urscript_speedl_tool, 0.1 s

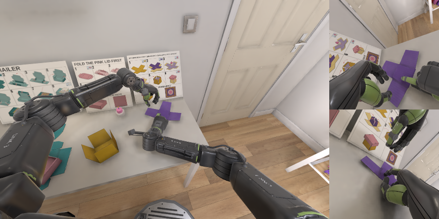R -29 589 435, 10 90 41, 23 -43 87, 0, tips 32 78 94, 30 113 119, 6 40 64, -10 37 59, -22 37 54. L -71 472 505, -1 100 -1, -75 -1 -67, 25, tips 15 -27 124, 24 -67 125, 6 -66 125, -10 -40 66, -21 -39 60. Base. Head 6 46. Camera 1371, 0 72 69, 100 0 0

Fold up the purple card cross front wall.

speedl(in_tool([-0.002, -0.006, -0.051, -0.09, 0.00, 0.02]), a=5) # right
rq_move(255) # right
set_thumb([0.000, 0.000, 0.000]) # right
set_index([-0.003, -0.011, 0.004]) # right
set_middle([0.000, 0.000, 0.000]) # right
set_ring([0.000, 0.000, 0.000]) # right
set_little([0.000, 0.000, 0.000]) # right
speedl(in_tool([0.092, 0.004, -0.025, -0.03, 0.04, -0.96]), a=5) # left
rq_move(193) # left
set_thumb([0.000, 0.000, 0.000]) # left
set_index([0.000, 0.000, 0.000]) # left
set_middle([0.000, 0.000, 0.000]) # left
set_ring([0.000, 0.000, 0.000]) # left
set_little([0.000, 0.000, 0.000]) # left
set_base([0.000, 0.000, 0.00])
set_head([0.00, 0.00])
